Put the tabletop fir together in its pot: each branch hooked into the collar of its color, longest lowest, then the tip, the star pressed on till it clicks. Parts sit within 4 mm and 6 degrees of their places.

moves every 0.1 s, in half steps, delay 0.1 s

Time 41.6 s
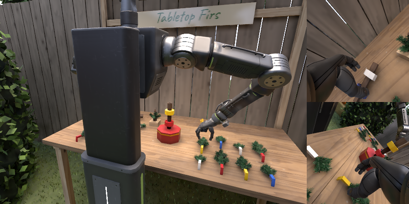C517 R571614457503600507407500536045t513510605i520568606m506569605r492534555l482533550e603517398 L458603567500600500468500405054t512494604i520428605m505427605r492467555l483467550e393525507

L480554544500450500500
L482554538500456500500
L485548531500464500500
L491534518502476501500
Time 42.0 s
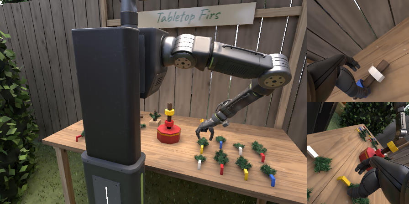C517 R571614457503600507407500536045t513510605i520568606m506569605r492534555l482533550e603517398 L455610573500600500490500400054t512494604i520428605m505427605r492467555l483467550e400531509

hold
hold
hold
L498500499500500500500
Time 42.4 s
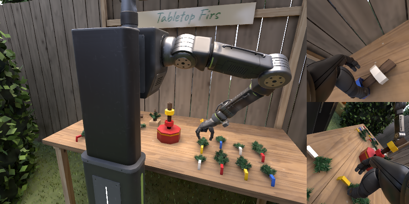C517 R571614457503600507407500536045t513510605i520568606m506569605r492534555l482533550e603517398 L454613575500600501498501400054t512494604i520428605m505427605r492467555l483467550e402533509

hold
hold
R496514500t500503500i500497500m500497500 L499514502t500497500i500504500m500503500
R492532503500498500500t500505500i500495500m500495500 L498530504t500495500i500506500m500505500
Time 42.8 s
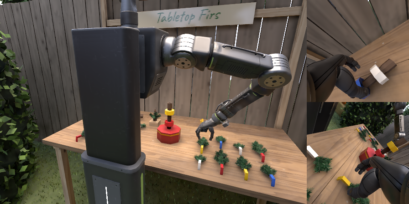C517 R571614457503600507407500536044t513511605i520567606m506568605r492534555l482533550e603518398 L454614575500600500498500400053t512494604i520428605m505427605r492467555l483467550e403533509

R489548506500496500500i500495500m500495500 L499548508t500495500
R488556508t500505500i500494500m500495500 L497556507t500495500i500505500m501505500
R491554507t500504500i500494500m500495500 L498556506t500496500i500505500m501505500
R494548504t500504500i500494500m500495500 L497548503t500496500i500505500m500505500
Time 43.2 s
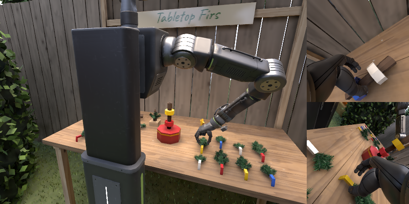C517 R569622459502600507406500534032t513516605i520560606m506562605r492534555l482533550e602523402 L454622576500600500498500400041t512488604i520435605m506434605r492467555l483467550e407537508

R497540503501500498500t500504500i500494500m500495500 L498540499t500496500i500505500m500505500
R497532501t500504500i500494500m500495500 L498532499t500496500i500505500m500505500
R498522499t500505500i500494500m500495500 L499522497t500496500i500504500m500505500
Rt500505500i500494500m500495500 Lt500496500i500504500m500505500
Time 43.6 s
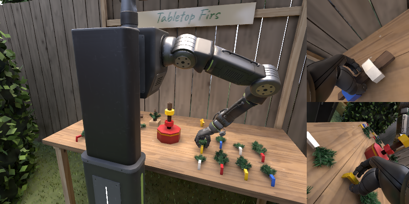C517 R569628459503600507406500534021t513521605i520553606m506556605r492534555l482533550e601527405 L454628577500600500498500400030t513484604i520441605m505440605r492467555l483467550e411541507

Rt500505500i500493500m500495500 Lt500496500i500504500m500505500
Rt500505500i499493500m500495500 Lt500496500i500504500m500505500
Rt500505500i499493500m500494500 Lt500495500i500504500m500505500
Rt500501500i499497500m500494500 Lt500495500i500499500m500505500
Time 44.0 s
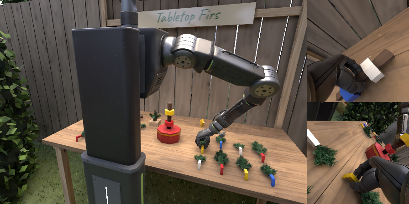C517 R569629459503600507406500534010t513525605i520547607m506549606r492534555l482533550e601528405 L454628576500600500498500400022t513480605i520445605m505445605r492467555l483467550e411541507

Ri500498499m500494500 Lt500497500i499501500m500501500
Rt500503499i500497498m500498499 Lt500493498i499503499m500503498r500499499l500500499
R501494503t500510497i500494498m500499498l500500499 Lt501491498i499505499m500504498r500500497l500500498
R503488508t501516496i499494498m499498498r500500498l501500498
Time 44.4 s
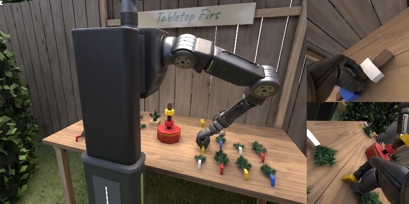C517 R569629459503600507406500534009t512523605i520544606m506546605r492534555l482533550e601528405 L454628576500600500498500400020t513478605i520445605m506446605r492466554l482467549e411541507

R510486528e502496520 Lt501490498i500505499m499506498l501500498
R516488550t503513497m499496499r500500498l501500498 Lr500500498l501500498
R523492570t504513497m500495498r500500498l501500498 Lr500500498
R527494582
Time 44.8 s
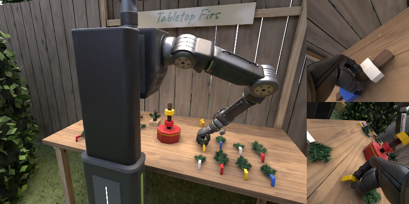C517 R571627465503600507406500534007t511525605i520543606m505547606r492534553l483533548e601528409 L454628576500600500498500400020t513478605i520446605m505446605r492467552l483467547e411541507

R532496586r500500498l500500498 Li499505499r499500498l500500498
R531498588
R530500586t504513496r499500498l500500498
R528500580 Lr500499498l500499499
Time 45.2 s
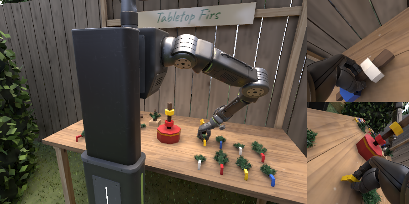C517 R576627479502600507406500534007t511525605i520543606m506547605r492534551l483533546e599532418 L454628576500600500498500400020t513479605i520446605m505446605r492467550l483467545e411541507

R521504560r500500498l500501498
R513508538
R506508518
Rt504513497r500501499l500501499 Lr500499499l500499499
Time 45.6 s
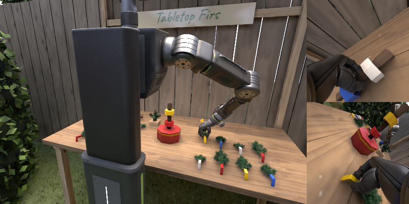C517 R579628487502600507406500534007t512525605i521543606m506547605r492534549l482534544e597535424 L454628576500600500498500400020t513479605i520446605m505446605r492466548l482466544e411541507

hold
hold
hold
Rt502507498i499497499m500498499 L499494497
Rt500500499i500501500m500499500 L501486498
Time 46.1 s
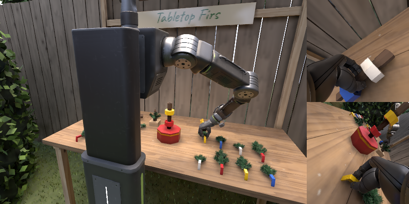C517 R579629487503600507406500534008t512525605i521543606m506547605r492535548l482534543e596535424 L454628576500600500498500400020t513479605i520446605m505446605r492465548l482465543e411541507

Rt500499500m500501500 L504466495499500497500t500490498r499499499e485478509
Rt500499500i500502501m500502500 L512446487498500495500e474466511
Rt501499500i500504501m500503500 L526430469495500487500
R498496499t501498500i500505501m500504500 L545418449492500477500
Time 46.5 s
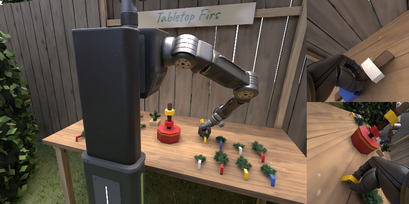C517 R579629487503600507406500534011t512522605i520544606m506548605r492535548l482534543e596535424 L455623576501600500498500400020t512479605i520446605m505446605r491465547l482465543e407537508

R499484497t501494499i500512500m500509500r500500502l500500502 L562412433489502469500
R497468497t500490500i500515500m500513500l500499503 L573408422487502464500
R500446489t500486499i500522499m500517500r500499505l501498503 L579404418485502462500
R499432480497500501500t500491500i500514499l500499504 L580400416484502461500
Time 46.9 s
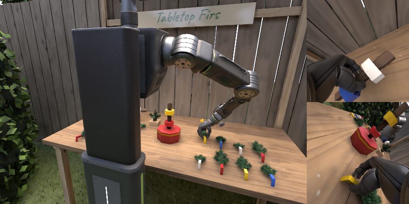C517 R579626487503600507406501534030t512515605i520557607m506558605r492535550l482534545e598532423 L465610566517598495497495400020t512479605i520446605m505446605r491464547l482465543e399533507

R501438460494502504500t500496500r500500502 L580396416484502461500e469474496
R505454441489502506500t500501500r500500502 L579396418484504461500e477474499
R507474425484504507500l500500501 L581394419484504461500e483478499
R509486415482504508500l500500501 L578394420485504462500e487480501
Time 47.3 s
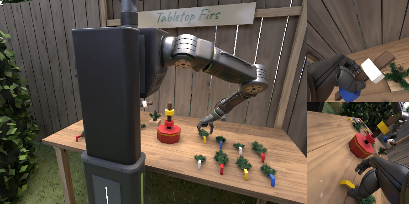C517 R580617481502600504406500535046t512509605i520568606m506568605r492534553l482533548e601526416 L478595553536592487495488401020t512479605i520446605m505446605r491464547l482465543e394529506

R511494409481504510500r500500502l501500501 L580394420485504462500
R511496405481504510500 L578396420485502462500
R511496405481504510500 L579396418484502461500
R511496405482504508500 L580398416484502461500
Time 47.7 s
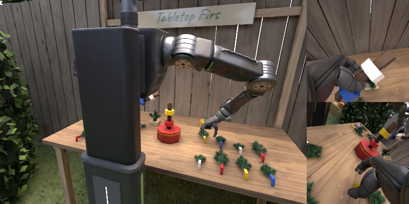C517 R581616467497600494407500537045t512510604i520568606m506568605r492534555l482533550e603522408 L491579541553582480490482402020t512479605i520446605m505446605r491464547l482465543e393527507

R511496405482504508500 L582402415484504459500
R511496405481506510500 L583406413484504459500e525512508
R511498405479506509500 L585414409485504457500e534522507
R512498408479504509500 L585420407485502457500e543530507
